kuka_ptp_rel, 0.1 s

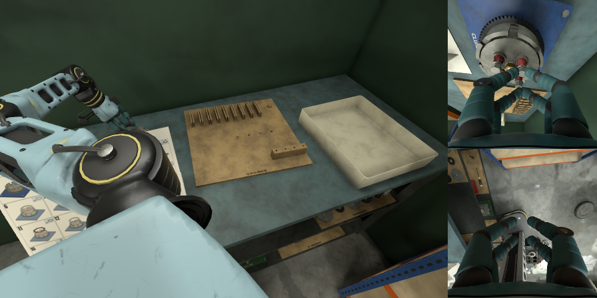R joints 94 64 -83 113 -84 99 -23, 434 -259 273, 0 0 -100, -30 -96 0, 15, tips 19 -16 131, 19 15 131, -19 16 131, -19 -16 131. L joints 96 133 -108 69 -67 69 15, 92 726 123, 37 -3 -93, 7 100 0, 6, tips 19 11 130, 19 -12 131, -19 -4 128, -19 5 128. Torso joints 740. Base. Head 58 49. Camera 93 67 637, 34 56 -75, 85 -52 0

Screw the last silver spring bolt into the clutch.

L: PTP_REL {A1 0.84, A2 -4.62, A3 -2.28, A4 -6.24, A5 0.02, A6 4.95, A7 -13.27}
L: GRIP(0.0)
L: SET_thumb({thumb_x 0.0, thumb_y 1.0, thumb_z 1.3})
L: SET_index({index_x 0.0, index_y -0.9, index_z 1.0})
L: SET_middle({middle_x 0.0, middle_y -0.8, middle_z 1.0})
L: SET_ring({ring_x 0.0, ring_y 0.5, ring_z 1.0})
